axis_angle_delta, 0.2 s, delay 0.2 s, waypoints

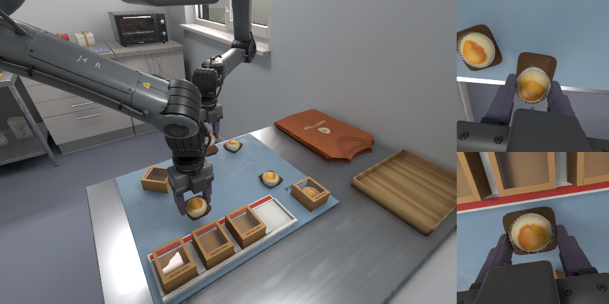R 362 -252 87, 0 0 -100, -22 -98 0, 61. L 153 -14 87, 0 1 -100, -33 -94 -1, 44. Base. Camera 688 -473 532, -55 58 -59, 72 69 1

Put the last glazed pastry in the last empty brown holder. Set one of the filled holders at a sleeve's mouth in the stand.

right position: 0.0 -0.3 0.0; rotation: -0.12 -0.11 -0.99 1.8; gripper: 5.8
left position: 0.0 -0.3 0.0; rotation: -0.44 0.17 0.88 0.4; gripper: 4.2
base: 0.0 0.0 0.0
